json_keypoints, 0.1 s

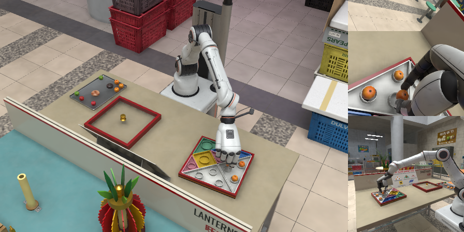R 537 549 67, -1 0 -100, 80 60 -1, 11, tips 21 42 176, 22 86 179, 10 65 89, -15 61 80, -31 60 72. Base. Camera 1650 963 1348, -63 -41 -66, -56 83 2
{"arm": {"points": [537.9, 549.3, 186.8, 524.6, 539.4, 66.9, 549.8, 558.1, 66.7], "thumb": [21.5, 42.3, 176.4], "index": [22.3, 85.5, 178.7], "middle": [9.6, 64.5, 89.0], "ring": [-14.6, 60.6, 79.8], "little": [-31.4, 59.6, 72.3]}, "base": [0.0, 0.0, 0.000]}

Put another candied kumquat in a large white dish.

{"arm": {"points": [539.1, 548.5, 187.1, 530.5, 542.6, 67.1, 546.6, 554.6, 67.1], "thumb": [22.5, 52.3, 174.1], "index": [23.9, 73.9, 175.4], "middle": [9.6, 64.5, 88.8], "ring": [-14.7, 61.2, 79.3], "little": [-30.9, 59.6, 72.1]}, "base": [0.1, 0.0, 0.000]}
